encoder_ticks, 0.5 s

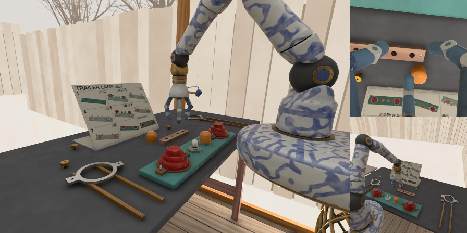R joints -24 35 -31 107 24 45 -86, 505 -9 123, -1 -1 -100, 42 91 -2, 62, tips 0 -39 147, 34 20 146, -34 20 146. Torso joints 584. Base. Camera 86 665 319, 53 -82 -23, -83 -55 3
1780,2450,1691,3265,2323,2564,1074,62,0,-39,147,34,20,146,-34,20,146,584,0,0,2048

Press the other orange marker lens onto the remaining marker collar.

1831,2632,1750,2965,2337,2658,1103,62,0,-39,147,34,20,147,-34,20,147,584,0,0,2048
